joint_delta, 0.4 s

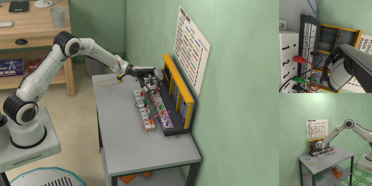R joints -22 48 87 101 -68 -97, 798 36 913, 18 -88 -45, 98 15 8, 0, tips 26 52 154, 27 79 157, 10 64 89, -15 61 79, -32 60 72. Torso joints 510. Base. Camera 66 -1074 2033, 37 66 -65, 89 -45 4

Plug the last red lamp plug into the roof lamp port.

R504521442568512446500t502506498i500494496m500500500r501500500l501500500 B500500500
